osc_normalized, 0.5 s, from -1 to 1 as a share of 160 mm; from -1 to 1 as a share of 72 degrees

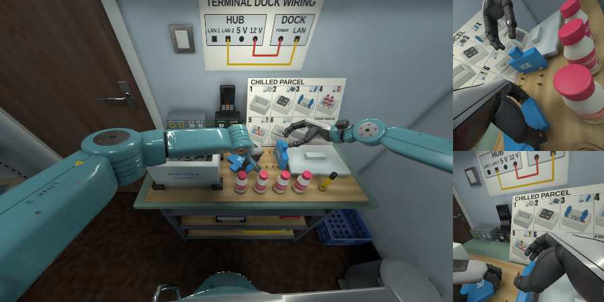R 552 -261 140, 4 75 -66, 100 -5 0, 46, tips 15 17 124, 21 78 125, 4 77 125. L 519 -117 34, 2 11 -99, -70 72 7, 67, tips 16 -6 125, 22 -87 126, 5 -88 125. Base. Head -3 47. Camera 144 -4 524, 68 -4 -73, -5 -100 0

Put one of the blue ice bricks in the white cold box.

[0.000, 0.000, 0.000, 0.000, 0.000, 0.000, 0.04, 0.000, 0.000, 0.000, 0.000, 0.000, 0.000, 0.000, 0.000, 0.000, 0.129, -0.057, -0.002, -0.001, -0.001, 0.146, -0.08, 0.000, 0.000, 0.000, 0.000, 0.000, 0.000, 0.000, 0.000, 0.000, 0.000, 0.000, 0.000, 0.000, 0.000]
